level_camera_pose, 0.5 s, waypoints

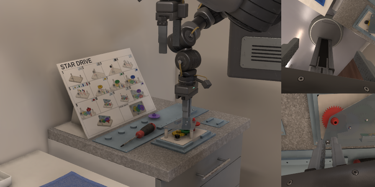R 172 524 1482, 0 100 0, -47 0 -88, 13. L 80 199 1131, 0 100 0, 37 0 93, 110. Camera 593, 0 29 96, 100 0 0
R543631621500600500453500412013 L520550533500600500537500593110

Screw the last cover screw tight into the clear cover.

R545622630500600500527500404021
